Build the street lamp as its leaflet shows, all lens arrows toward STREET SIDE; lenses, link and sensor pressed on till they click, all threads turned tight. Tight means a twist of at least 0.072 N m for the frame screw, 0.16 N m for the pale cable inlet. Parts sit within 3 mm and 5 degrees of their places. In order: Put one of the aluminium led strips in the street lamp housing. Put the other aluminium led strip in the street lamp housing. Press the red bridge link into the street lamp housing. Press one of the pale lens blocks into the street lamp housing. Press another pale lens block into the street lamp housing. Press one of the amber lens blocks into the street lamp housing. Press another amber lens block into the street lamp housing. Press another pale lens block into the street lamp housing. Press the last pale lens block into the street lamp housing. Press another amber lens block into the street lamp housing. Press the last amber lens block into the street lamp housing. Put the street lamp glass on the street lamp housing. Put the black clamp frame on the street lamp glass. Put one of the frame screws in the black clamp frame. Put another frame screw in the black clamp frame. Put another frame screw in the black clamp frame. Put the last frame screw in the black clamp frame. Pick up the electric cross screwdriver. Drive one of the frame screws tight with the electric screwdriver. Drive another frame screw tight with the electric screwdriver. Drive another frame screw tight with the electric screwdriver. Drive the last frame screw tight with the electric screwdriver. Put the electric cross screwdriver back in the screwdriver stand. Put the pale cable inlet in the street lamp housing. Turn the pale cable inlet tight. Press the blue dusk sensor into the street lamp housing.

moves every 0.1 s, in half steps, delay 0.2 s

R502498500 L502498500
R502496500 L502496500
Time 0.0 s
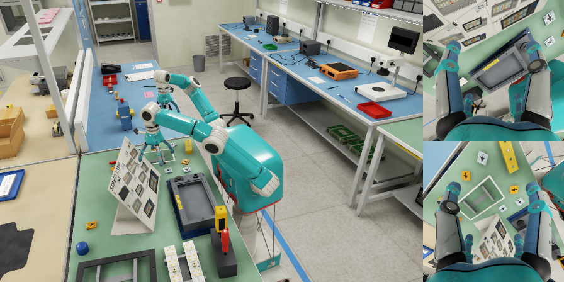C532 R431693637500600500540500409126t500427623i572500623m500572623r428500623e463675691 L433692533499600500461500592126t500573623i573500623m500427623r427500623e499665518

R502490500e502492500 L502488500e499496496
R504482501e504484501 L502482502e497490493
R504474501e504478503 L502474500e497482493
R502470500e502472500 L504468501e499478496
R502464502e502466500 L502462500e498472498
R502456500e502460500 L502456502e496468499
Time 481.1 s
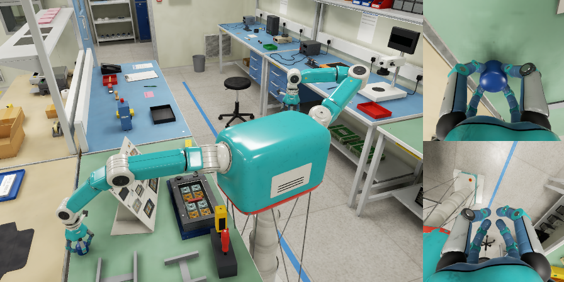C532 R598690616500600500599500489017t500485623i516500623m500515623r485500623e668632598 L356760467500600500579500562038t500526622i526500622m500474622r474500622e414664467

hold
hold
L500492500
L500486500
L501478498
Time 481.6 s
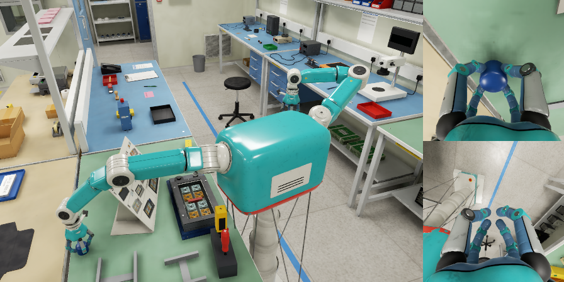C532 R598690616500600500599500489017t500485623i516500623m500515623r485500623e668632598 L356760467500600500579500562038t500525622i526500622m500474622r474500622e414664467

L501468498
L504448502502502501500
L506424505502506501500
L509400509500512500500
L511384513500516500500
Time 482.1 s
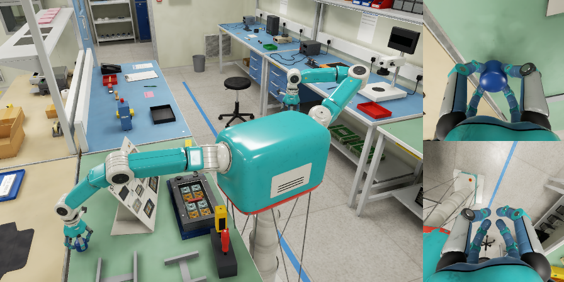C532 R598690616500600500599500489017t500485623i516500623m500515623r485500623e668632598 L356753467500600500579500561038t500525622i526500622m500474622r474500622e415658465

L513376514501516498500
L515376514501518498500
L513376514500518500500
L514376516500518500500
L519378521499518497500
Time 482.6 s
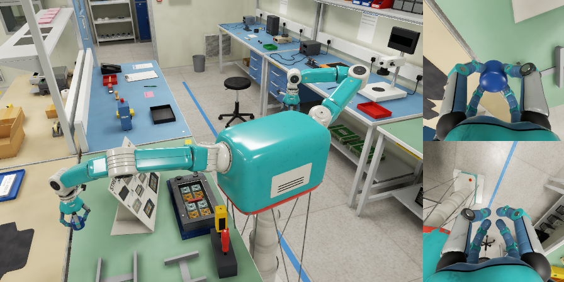C532 R598690616500600500599500489017t500485623i516500623m500515623r485500623e668632598 L359723470500600501587500550038t500525622i525500621m500474622r474500622e424644451

L526384529499520497500
L544406550500520500500
L563434571500522500500
L576466584500520500500
L582488590501518498500e503504495
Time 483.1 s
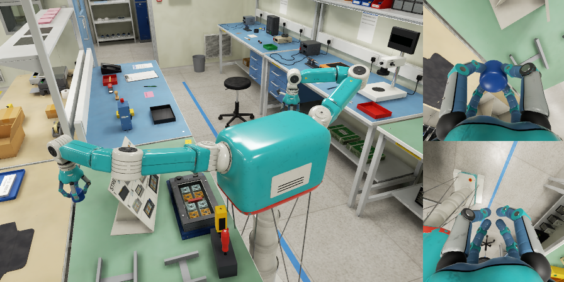C532 R598689616500600500599500489017t500485623i516500623m500515623r485500623e668632598 L366693477500600500594500534038t500525622i525500621m500474622r474500622e430639444

L584498590501518498500
L583498592501518498500
L585498593501518498500
L585498593501518498500
L585498593501518498500
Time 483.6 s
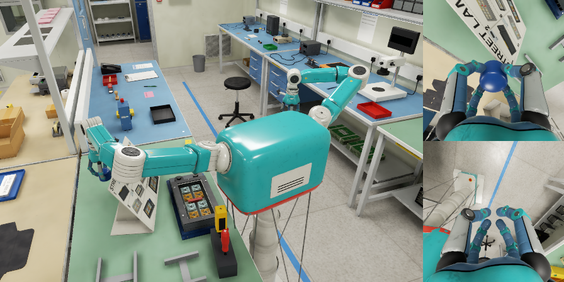C532 R598689616500600500599500489017t500485623i516500623m500515623r485500623e668632598 L387689501499600500599501516038t500525622i525500621m500474622r474500622e431639443

L585498593501518498500
L585498593500518500500
L586498591500518500500
L584498590501518498500
L584498590501518498500e471498591
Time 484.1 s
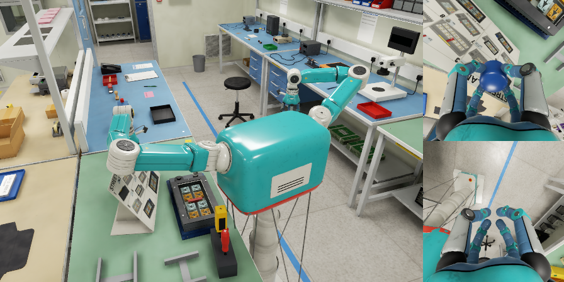C532 R598689616500600500599500489017t500485623i516500623m500515623r485500623e668632598 L410689526499600500600501499038t500525622i525500621m500474622r474500622e423639455

L586498591501518498500e476498600
L583500592502518501500e483500608
L580518589500518500500e488506611
L575536581501520498500
L558570562501522498500
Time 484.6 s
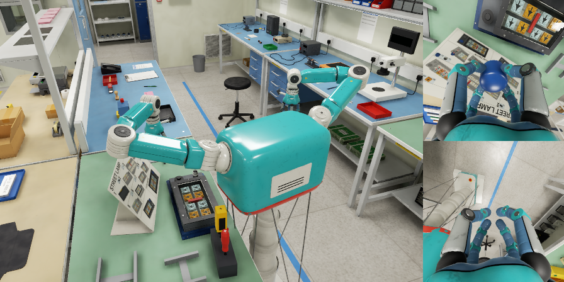C532 R598690616500600500599500489017t500485623i516500623m500515623r485500623e668633598 L433689551499600500598501483038t500525622i525500621m500474622r474500622e416640481

L539598538502520501500
L525616522502520501500
L518618514503518499500
L514616512501518498500e499552533
L512610511500516500500
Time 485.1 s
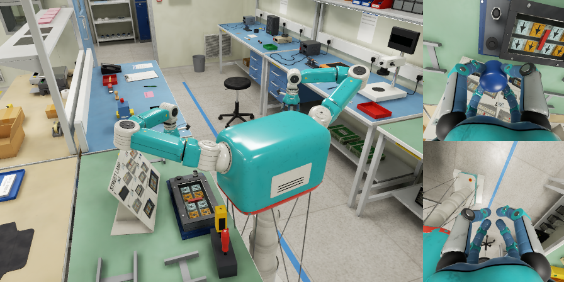C532 R598690616500600500599500489017t500485623i516500623m500515623r485500623e668632598 L446710566499600500594501465038t500525622i525500621m500474622r474500622e415648502

L508590506502512501500
L505566503502508501500
L502534501
hold
hold
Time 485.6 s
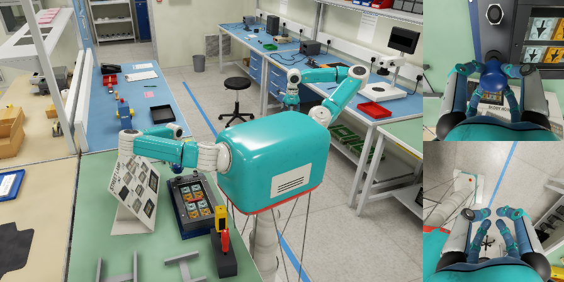C532 R598690616500600500599500489017t500485623i516500623m500515623r485500623e668633598 L449737569499600500588501453038t500525622i525500621m500474622r474500622e415661509

hold
hold
hold
L502512496
L502528496
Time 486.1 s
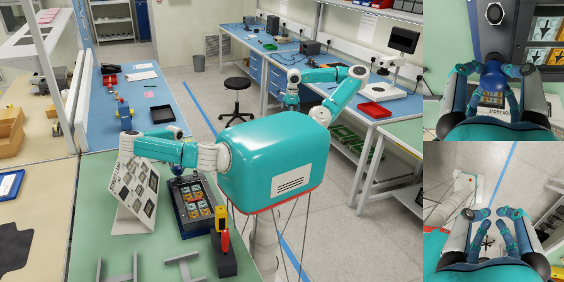C532 R598690616500600500599500489017t500485623i516500623m500515623r485500623e668633598 L449738569499600500588501453038t500525622i525500621m500474622r474500622e415662509

L502534496499502497500
L502528496
L502514496500500500500
hold
hold
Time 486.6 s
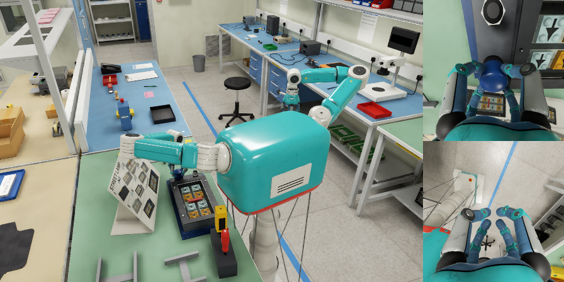C532 R598690616500600500599500489017t500485623i516500623m500515623r485500623e668633598 L449745569500600500588500452038t500525622i525500621m500474622r474500622e415666510

L500498500
L500504500
L501508498
L501510498t500474486m500537475
L501512498
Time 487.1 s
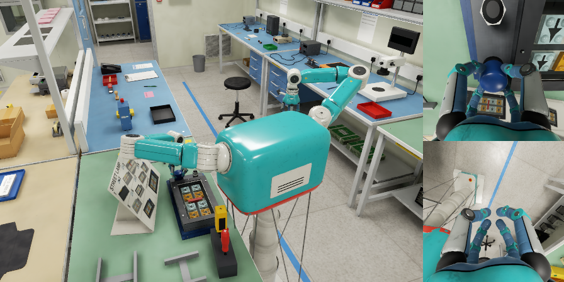C532 R598690616500600500599500489017t500485623i516500623m500515623r485500623e668633598 L449746569500600500588500452038t500525622i525500621m500474622r474500622e415666510

L501514498
L501516498
L501518498
L501518498
L502520496t500474485m500537477r538500476
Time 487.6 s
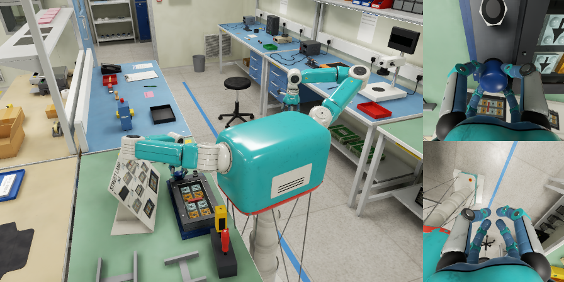C532 R598689615500600500599500489017t500485623i516500623m500515623r485500623e668633598 L449748569500600501588501452038t500526622i525500621m500474622r474500622e415668511

hold
L502522496
hold
hold
L499498502t500486494i480500491m500521491r522500491
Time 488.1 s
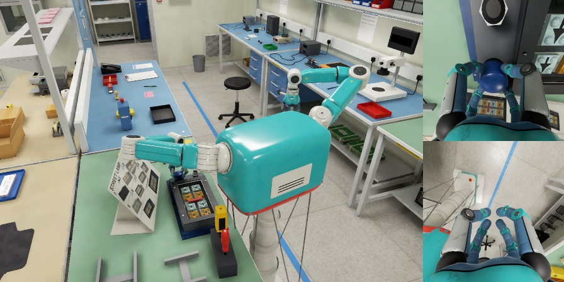C532 R598690615500600500599500489017t500485623i516500623m500515623r485500623e668633598 L449748569499600501588501452038t500526621i525500621m500474621r474500622e415668511

Lt500500501i499500500m500501500r501500500
Lt500501500i501500500m500499500r499500500
L500498500t500502500i502500500m500498500r498500500
Lt500503499i503500500m500497500r498500500
Lt500508500i508500500m500492500r492500500
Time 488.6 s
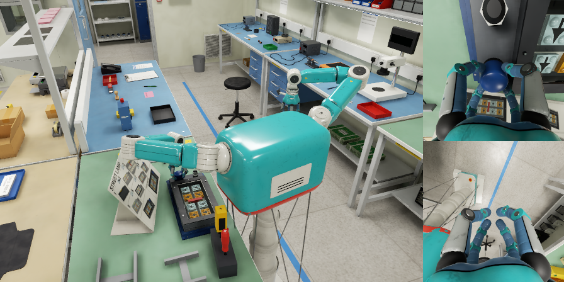C532 R598690616500600500599500489017t500485623i516500623m500515623r485500623e668633598 L449747569500600500588500452042t500528622i527500622m500472622r472500623e415667511

Lt500509501i509500501m500491501r491500500
Lt500506501m500493501r493500500
Lt500503501
L501492498
L501484498
